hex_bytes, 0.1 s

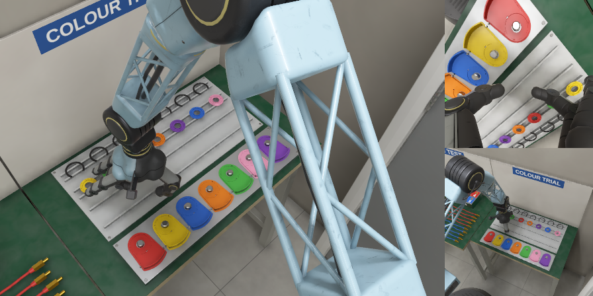R -138 898 505, -1 100 -1, -99 -1 11, 49, tips 0 -39 163, 30 123 158, 0 34 162, -30 123 158. Camera 951, 5 81 58, 100 -6 0

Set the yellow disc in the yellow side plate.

7D689F7FE7DE7EE723B078007F08228007F08248007F7824800800800
